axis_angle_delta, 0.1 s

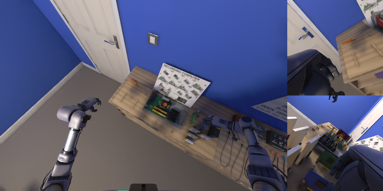R 335 -536 99, 10 17 -98, 48 85 20, 16, tips 15 31 124, 22 62 125, 5 62 125, -11 40 66, -27 37 60. L 432 342 246, 0 0 -100, -97 26 0, 32, tips 15 -23 124, 23 -71 125, 5 -70 125, -11 -40 66, -27 -38 59. Base. Head 0 66. Camera 220 0 926, 41 0 -91, 0 -100 0

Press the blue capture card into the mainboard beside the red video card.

right position: 0.0 0.0 -1.5; rotation: -0.99 0.14 -0.03 0.2; gripper: 1.6; thumb: 0.0 0.0 0.0; index: 0.0 0.0 0.0; middle: 0.0 0.0 0.0; ring: 0.0 0.0 0.0; little: 0.0 0.0 0.0
left thumb: 0.1 0.0 0.0; index: 0.0 0.0 0.0; middle: 0.0 -0.1 0.0; ring: 0.0 0.0 0.0; little: 0.0 0.0 0.0
base: 0.0 0.0 0.0
